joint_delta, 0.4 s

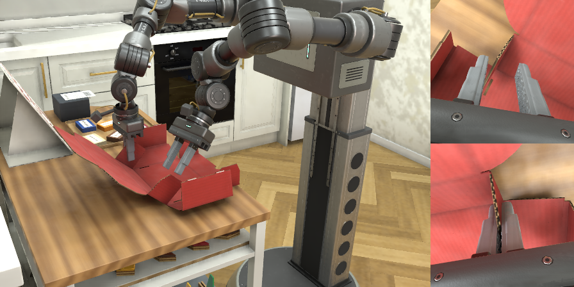R joints 97 6 -126 69 -57 20 -23, 614 -125 49, -1 3 -100, -1 -100 -3, 2. L joints 102 2 -123 104 -72 -34 29, 595 103 105, 65 14 -75, 24 -97 3, 33. Torso joints 781. Base. Camera 1123 1066 657, -51 -76 -41, -83 56 1

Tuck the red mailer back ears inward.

R501501500504501494502498 L519541545522503597625504
